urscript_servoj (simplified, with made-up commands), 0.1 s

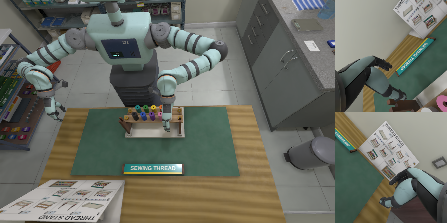R joints 45 72 -24 126 95 -107 88, 447 -270 268, 0 0 -100, 100 0 0, 25, tips 12 13 104, 13 65 105, 6 37 62. L joints 71 78 -59 121 89 -88 89, 477 250 253, -1 2 -100, -100 0 1, 71, tips 12 0 105, 18 -83 106, 4 -85 105. Torso joints 327. Base. Camera 783 292 913, -48 -5 -88, -1 100 -5
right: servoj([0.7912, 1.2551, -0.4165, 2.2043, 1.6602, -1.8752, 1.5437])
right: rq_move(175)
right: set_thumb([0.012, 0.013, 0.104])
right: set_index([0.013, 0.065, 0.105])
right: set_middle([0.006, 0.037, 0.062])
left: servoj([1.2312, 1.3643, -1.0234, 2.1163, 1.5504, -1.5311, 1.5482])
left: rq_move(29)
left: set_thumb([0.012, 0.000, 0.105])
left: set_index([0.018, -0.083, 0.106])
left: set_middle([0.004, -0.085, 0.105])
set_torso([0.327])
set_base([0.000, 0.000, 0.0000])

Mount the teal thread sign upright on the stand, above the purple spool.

right: servoj([0.7901, 1.2565, -0.4151, 2.2058, 1.6612, -1.8744, 1.5438])
right: rq_move(174)
right: set_thumb([0.013, 0.013, 0.104])
left: servoj([1.2267, 1.2106, -1.0706, 1.9927, 1.4417, -1.5475, 1.5556])
left: rq_move(44)
left: set_thumb([0.012, 0.000, 0.104])
left: set_index([0.018, -0.079, 0.106])
left: set_middle([0.003, -0.080, 0.105])
set_base([0.000, 0.000, 0.0001])
